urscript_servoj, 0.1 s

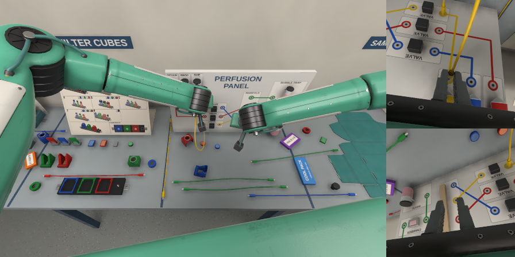R joints 95 51 -125 123 -141 73 -66, 555 -293 200, 52 -24 -82, 42 91 1, 22. L joints 98 -1 -121 89 -132 59 -77, 667 -119 250, 69 -12 -71, 17 99 0, 10. Torso joints 775. Base. Camera 131 -15 759, 62 -10 -78, -17 -99 0
servoj([1.6625, 0.8919, -2.1737, 2.1406, -2.4615, 1.2669, -1.1603]) # right
rq_move(203) # right
servoj([1.7178, -0.0187, -2.1062, 1.5450, -2.3071, 1.0278, -1.3415]) # left
rq_move(231) # left
set_torso([0.775])
set_base([0.000, 0.000, 0.0000])

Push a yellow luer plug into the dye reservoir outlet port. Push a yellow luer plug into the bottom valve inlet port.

servoj([1.7147, -0.0213, -2.1061, 1.5271, -2.3030, 1.0180, -1.3543]) # left
rq_move(255) # left
set_base([0.000, 0.000, -0.0002])
